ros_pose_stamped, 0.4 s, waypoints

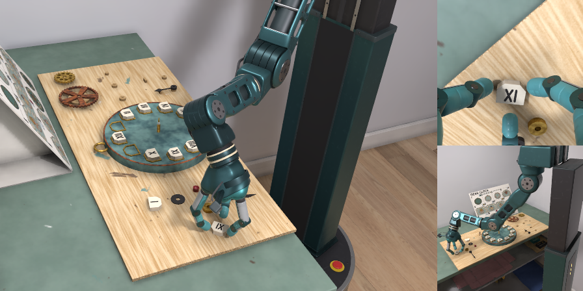R 538 187 37, 0 0 -100, 3 -100 0, 42, tips 0 -29 152, 25 15 152, -25 15 152. Base. Camera 1219 749 889, -61 -53 -60, -70 71 9
pose: {position: {x: 0.5385, y: 0.1868, z: 0.0372}, orientation: {x: -1.000, y: -0.017, z: -0.001, w: 0.000}}
gripper: {position: 0.0421}
thumb: {thumb_x: 0.0000, thumb_y: -0.0294, thumb_z: 0.1523}
index: {index_x: 0.0253, index_y: 0.0146, index_z: 0.1520}
middle: {middle_x: -0.0254, middle_y: 0.0147, middle_z: 0.1523}
base: {forward: 0.0000, left: 0.0000, turn_left: 0.000}

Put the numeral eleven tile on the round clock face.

pose: {position: {x: 0.5395, y: 0.1865, z: 0.0261}, orientation: {x: -1.000, y: -0.017, z: -0.001, w: 0.000}}
gripper: {position: 0.0273}
thumb: {thumb_x: 0.0000, thumb_y: -0.0207, thumb_z: 0.1523}
index: {index_x: 0.0188, index_y: 0.0111, index_z: 0.1521}
middle: {middle_x: -0.0188, middle_y: 0.0111, middle_z: 0.1524}
